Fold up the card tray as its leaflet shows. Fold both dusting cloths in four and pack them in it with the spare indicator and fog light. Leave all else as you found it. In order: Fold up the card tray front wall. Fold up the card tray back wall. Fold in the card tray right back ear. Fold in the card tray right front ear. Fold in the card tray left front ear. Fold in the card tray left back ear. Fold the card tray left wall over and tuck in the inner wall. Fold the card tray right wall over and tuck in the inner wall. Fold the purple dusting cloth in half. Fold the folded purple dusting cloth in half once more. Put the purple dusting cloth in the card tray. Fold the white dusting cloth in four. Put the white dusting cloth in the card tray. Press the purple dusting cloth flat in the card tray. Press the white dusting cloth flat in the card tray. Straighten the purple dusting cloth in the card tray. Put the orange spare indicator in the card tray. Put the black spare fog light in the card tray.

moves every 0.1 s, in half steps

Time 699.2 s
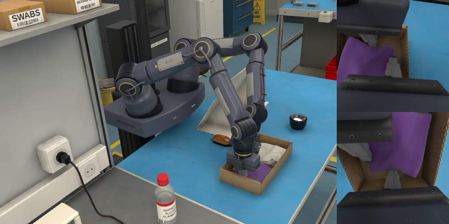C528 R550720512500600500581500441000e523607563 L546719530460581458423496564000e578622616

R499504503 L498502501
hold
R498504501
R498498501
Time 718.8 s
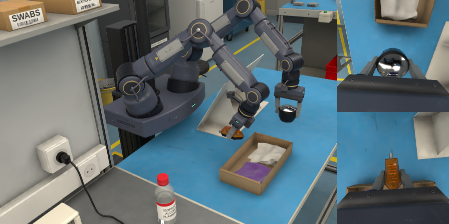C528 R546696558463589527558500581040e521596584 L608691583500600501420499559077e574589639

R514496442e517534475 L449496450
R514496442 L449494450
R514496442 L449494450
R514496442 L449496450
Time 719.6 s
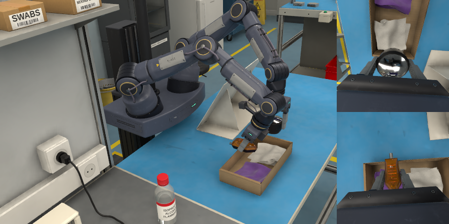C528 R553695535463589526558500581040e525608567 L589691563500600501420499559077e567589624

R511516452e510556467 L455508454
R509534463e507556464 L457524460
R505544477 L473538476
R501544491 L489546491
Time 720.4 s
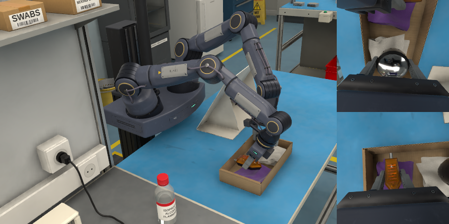C528 R556708524463589527558500581040e527623560 L579704553500600500420500560077e565597614

L499502503
hold
hold
R496498501
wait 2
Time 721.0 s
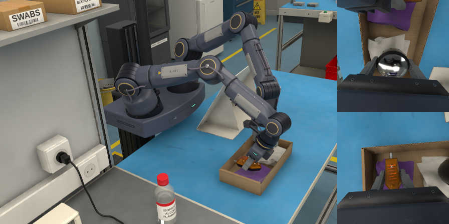C528 R556709525463589526558500581040e527624560 L579705553500600500420500560077e565598614

L498498501
hold
R499498503
L498496501
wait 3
R497500503 L498498501
R497504503 L498502501
R499506503 L499506503
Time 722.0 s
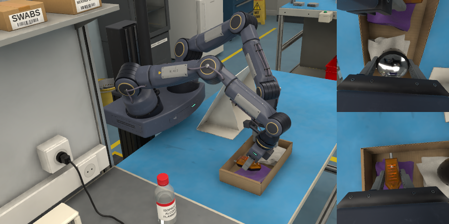C528 R556710525463589526558500581040e527624560 L579705553500600500420500560077e565598614

R498508501 L499508503
R498510501 L499508503
R498510501 L498508501
R498510501 L498508501
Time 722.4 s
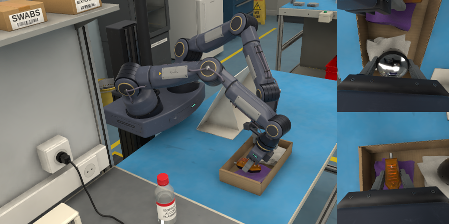C528 R556712525463589526558500581040e527625559 L579708553500600500420500560077e566599613

R498510501 L498508501
R498510501 L499508503
R498510501 L499508503
R498510501 L498506501
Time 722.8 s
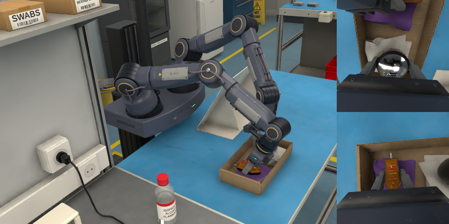C528 R556714525463589527558500581040e527627559 L579710553500600500420500560077e566601612

R496508501 L498506501
R497504503
R499502503 L499500503
hold
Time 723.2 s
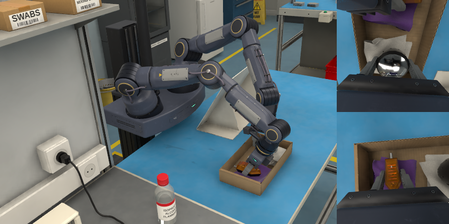C528 R556716525463589526558500581040e527628559 L579711553500600500420500560077e566601612

hold
L498498501
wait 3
L501496502
hold
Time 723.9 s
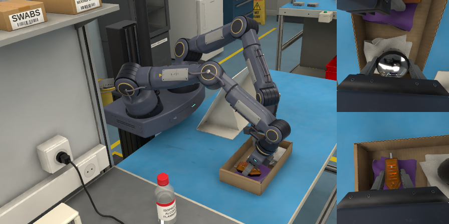C528 R556716525463589526558500581040e527629559 L579711553500600500420500560077e566602612

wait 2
L498498501
hold
L498500501
L499500503
L499502503
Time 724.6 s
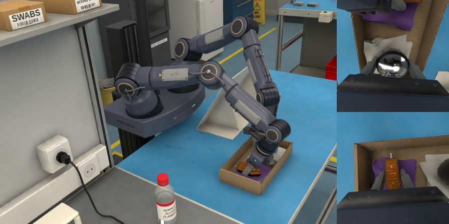C528 R556716525463589526558500581040e527628559 L579712553500600500420500560077e566602612

L499502503
L498502501
L498500501
L498500501
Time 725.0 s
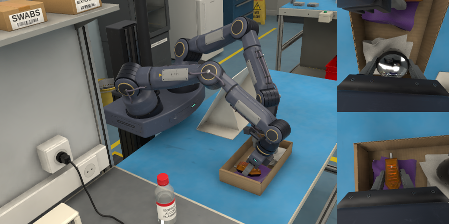C528 R556716525463589526558500581040e527629559 L579713553500600500420500560077e566603611

L498500501
L499502503
L499502503
hold
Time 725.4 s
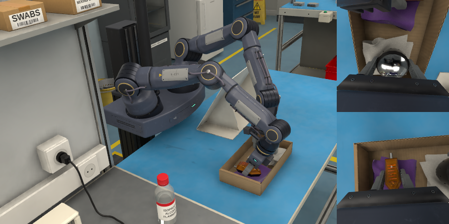C528 R556716525463589526558500581040e527628559 L580714553500600500420500560077e566603611

L498502501
hold
L498496501
hold
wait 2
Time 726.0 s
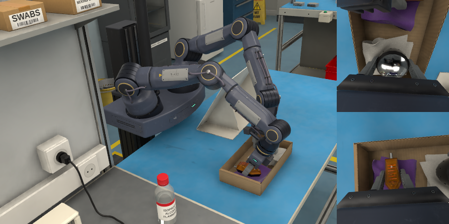C528 R556716525463589526558500581040e527629559 L579714553500600500420500560077e566603611

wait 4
R498500501
R498502501
hold
R499502503
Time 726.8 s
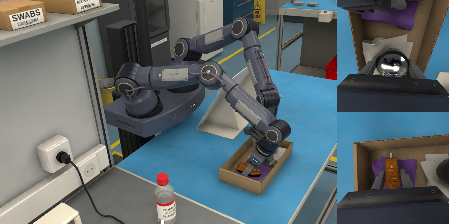C528 R556717525463589526558500581040e527629558 L580714553500600500420500560077e566603611

R499502503
R498502501
R498502501
R496502501
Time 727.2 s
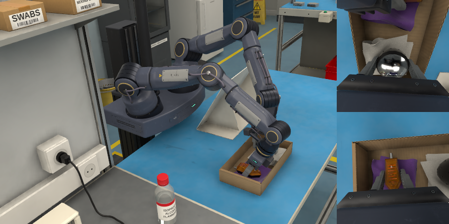C528 R556718525463589526558500581040e527630558 L580713553500600500420500560077e566603611

R496502501
R498502501
R498504501
hold
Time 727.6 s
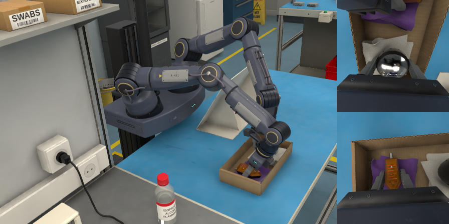C528 R556718525463589526558500581040e527630558 L580713553500600500420500560077e566603611

R496498501
hold
R499498503
R499498503
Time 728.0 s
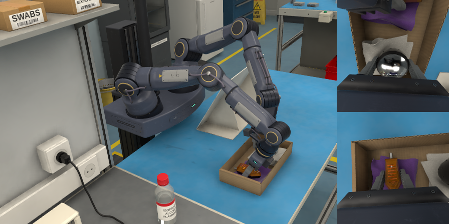C528 R556718525463589527558500581040e527630558 L580714553500600500420500560077e566603611

hold
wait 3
R498498501500500500512 L498498501500500500515
hold
hold
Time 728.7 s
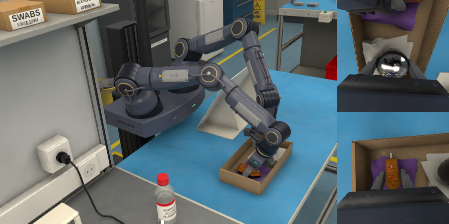C528 R556718525463589527558500581042e527630558 L579713553500600500420500560084e566603611

hold
hold
hold
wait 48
R496496501 L499494503
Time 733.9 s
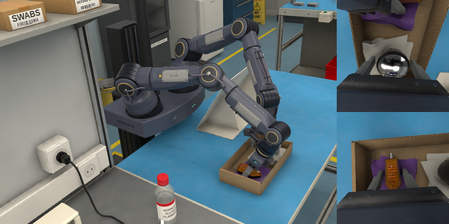C528 R556718525463589527558500581052e527630558 L579713553500600500420500560092e566603611

R498490501 L499488503
R500482500 L498478501
R500474500 L498470501
R500464500 L498458501
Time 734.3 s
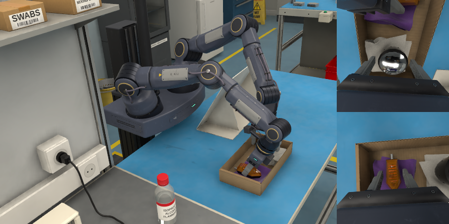C528 R556714524463589527558500581052e527628558 L579709553500600500420500560092e566601612

R500456500500500500503 L499448503500500500503
R500450500 L501440504
R497446499499500498509 L507438508500500500506
R494446496 L514440516
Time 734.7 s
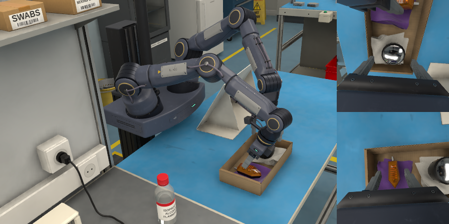C528 R557705524464589526559500581061e526622560 L580698554500600500420500559098e565594617

R490448491497500497511 L521444525500500500504
R485450486496500495500 L528448533
R480450486496500493513 L533454535500500500503
R477454482496500493500 L533458535
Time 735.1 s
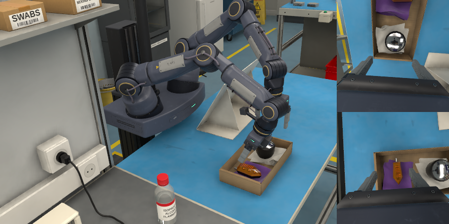C528 R553693521468592524559500581085e525612562 L587686561500600500420500560105e565588624

R474458479494500494513 L533458535500500500503
R472458480493500492500 L534460539
R472460480493500492508 L535466541
R470460479493500492500 L536470545
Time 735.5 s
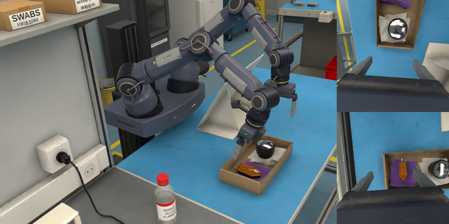C528 R548685516473594519559500581106e521602564 L595678569500600499420500560108e567584632

R464466476495500491504 L537476547
R463470477495500491500 L536480549
R460472476494500494500 L536484551
R460476476494500494500e487476505 L535488554
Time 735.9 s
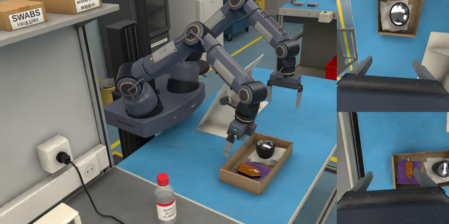C528 R540679511479596515559500581110e517594565 L603674579500600499420500560108e568581640

R459480474493500492500e492484509 L535490554
R460482476495500491500e491484505 L533488548
R461482477496500493500 L530490545
R468486481496500495500 L523490537
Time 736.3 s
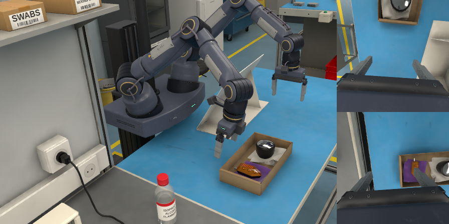C528 R532675506484598512559500581110e514589566 L610673589500600499420500560108e569580647

R475490488497500497500 L518492528
R482492489497500497500 L513494521
R489494493 L506496513
hold
